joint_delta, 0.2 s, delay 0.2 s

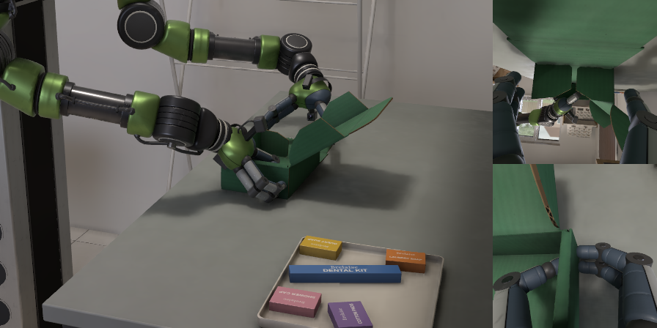R joints -14 -22 101 60 -33 51, 469 -96 15, 77 1 -64, -6 -100 -8, 5, tips 0 -12 128, 12 10 129, -12 10 130. L joints 18 -5 89 66 -71 158, 449 134 47, -13 -82 -56, 99 -17 2, 126, tips 0 78 143, 12 -78 144, -12 -77 144. Torso joints 718. Base. Camera 702 -1410 558, -21 91 -35, 97 23 2

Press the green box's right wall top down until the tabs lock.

R499501496507504493495t500509496i500487491m500486491 L513491547490475533492t500489502i500512502m500511502 B500500500
